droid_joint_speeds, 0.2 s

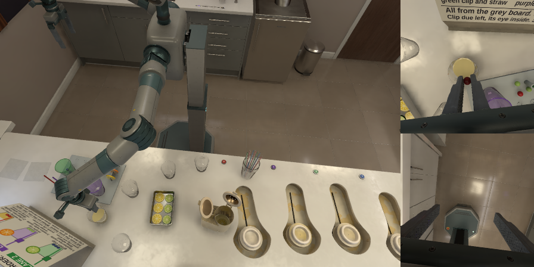R joints 112 12 -90 79 -70 98 -112, 621 2 396, 0 0 -100, 0 -100 0, 128. L joints 39 105 -70 77 110 -65 -131, 281 846 119, 0 -1 -100, 98 -18 0, 17. Torso joints 846. Base. Camera -222 1100 1202, 4 -55 -83, -100 -9 1

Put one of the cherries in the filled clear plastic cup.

[0.00, 0.00, 0.00, 0.00, 0.00, 0.00, 0.00, 0.00, 0.00, -0.02, -0.02, -0.11, 0.04, -0.02, -0.10, 0.88, 0.000, 0.000, 0.000, 0.00]
